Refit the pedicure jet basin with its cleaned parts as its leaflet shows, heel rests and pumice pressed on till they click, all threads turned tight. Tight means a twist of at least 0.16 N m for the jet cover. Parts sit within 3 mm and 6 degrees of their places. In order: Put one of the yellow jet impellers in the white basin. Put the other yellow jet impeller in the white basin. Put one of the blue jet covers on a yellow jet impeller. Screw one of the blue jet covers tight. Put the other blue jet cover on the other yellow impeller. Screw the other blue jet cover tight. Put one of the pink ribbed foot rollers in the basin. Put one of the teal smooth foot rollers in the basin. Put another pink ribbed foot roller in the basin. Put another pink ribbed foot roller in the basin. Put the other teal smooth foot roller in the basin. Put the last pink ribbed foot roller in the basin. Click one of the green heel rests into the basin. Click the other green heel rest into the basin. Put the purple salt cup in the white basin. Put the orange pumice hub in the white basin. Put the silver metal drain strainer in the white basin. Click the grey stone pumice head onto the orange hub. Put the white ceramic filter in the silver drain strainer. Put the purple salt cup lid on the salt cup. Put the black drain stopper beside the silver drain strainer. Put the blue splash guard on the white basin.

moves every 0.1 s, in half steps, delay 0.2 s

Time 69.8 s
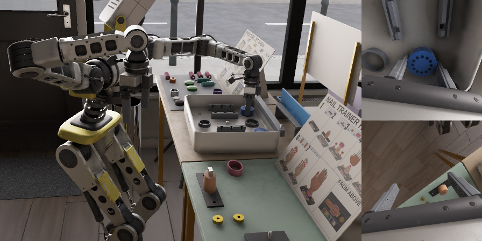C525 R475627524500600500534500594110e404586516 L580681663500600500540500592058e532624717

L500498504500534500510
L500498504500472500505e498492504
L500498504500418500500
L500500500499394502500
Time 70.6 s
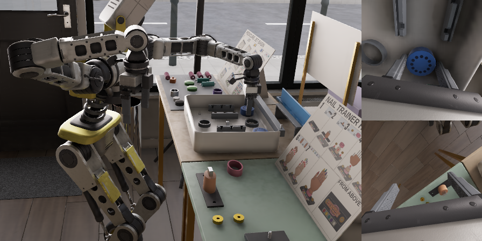C525 R475627524500600500534500594110e404586516 L580681664500600500483500598063e532625718

L500500500500396500500
L500502500500424500500
L501500498500466500492
L500500500500528500500
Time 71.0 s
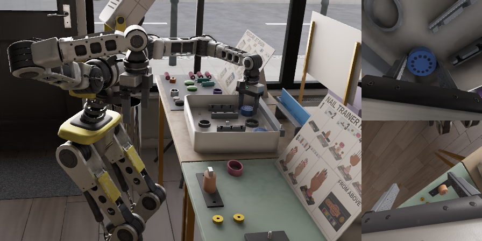C525 R475627524500600500534500594110e404586516 L580681664500600500421500562063e532625718

L500500500500582500500e499494502
L500500500500606500500
L500500500500610500496
L499498502500610500500
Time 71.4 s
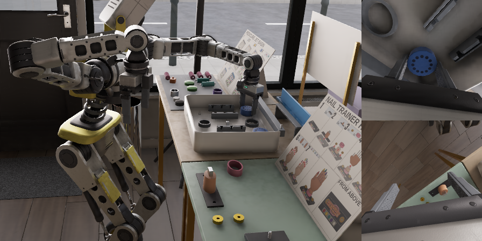C525 R475627524500600500534500594110e404586516 L580681664500600500458500591058e532625717

L499498502500610500500e498494504
L498498504500610500500
L498498504500604500500
L498498504500574500500
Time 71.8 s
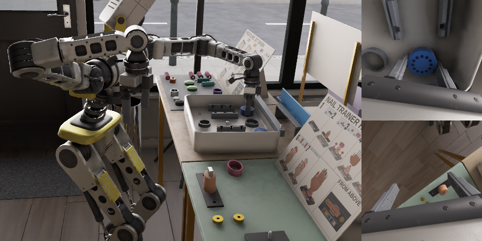C525 R475627524500600500534500594110e404586516 L580681663500600500540500592058e532624717

L499498506500542500500
L499498506502518501500
hold
L499498506502500501500
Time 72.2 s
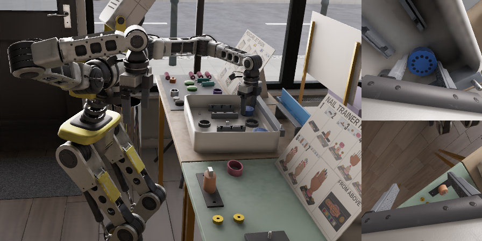C525 R475627524500600500534500594110e404586516 L580681663500600500571500570058e532625717

hold
L499498506502492501510
L499498506500452500505
L499498506500410500500e498496504
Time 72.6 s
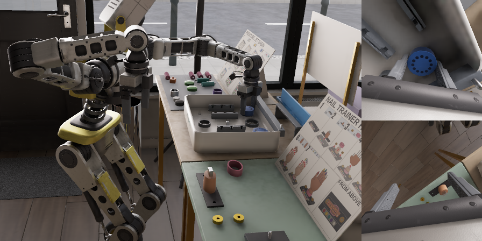C525 R475627524500600500534500594110e404586516 L580681663500600500571500571058e532625717

L499500502499392502500
L501500498500390500500
L500500500500390500500e504498495
L500500500500390500500
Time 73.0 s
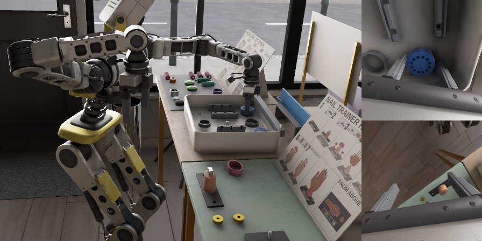C525 R475627524500600500534500594110e404586516 L580681664500600500503500600063e532625718

L500498500500390500500
L500500500500396500500
L500502500499426502500
L500500500500466500492
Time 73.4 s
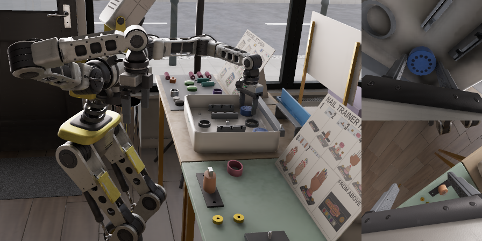C525 R475627524500600500534500594110e404586516 L580681664500600500429500570063e532625718

L500498500500528500500e499490502
L500500500500582500500
L500498500500606500500
L498498499500610500497
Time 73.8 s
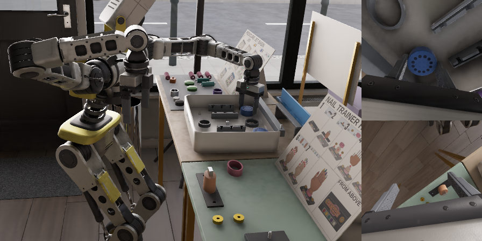C525 R475627524500600500534500594110e404586516 L580681664500600500440500580058e532624717

L497498501500610500497
L497498501500610500500e498492504
L498498504500610500500
L498498504500604500500
